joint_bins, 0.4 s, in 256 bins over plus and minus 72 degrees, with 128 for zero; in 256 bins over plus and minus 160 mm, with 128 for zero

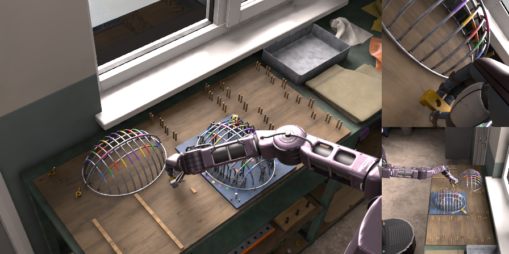R joints 79 10 -103 50 52 -60 71, 670 -81 41, -3 -11 -99, 97 -26 0, 14, tips 13 24 104, 20 51 105, 5 51 105, -8 34 51, -17 33 46. Torso joints 709. Base. Camera 114 669 1269, 38 -57 -73, -81 -59 3

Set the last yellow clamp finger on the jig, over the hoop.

130 129 129 131 129 125 128 0 128 128 128 128 128 128 128 128 128 127 128 126 128 128 126 128 128 128 128
